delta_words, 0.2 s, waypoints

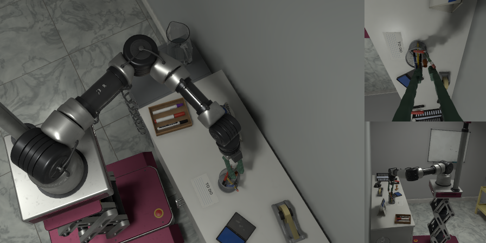R 135 1401 341, 20 94 -27, 83 -1 56, 17. Camera 1561, -4 93 36, 100 4 0

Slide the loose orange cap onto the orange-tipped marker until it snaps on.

R right 1 up 10 near 26 tipaway 3 cw 3 tipright 1
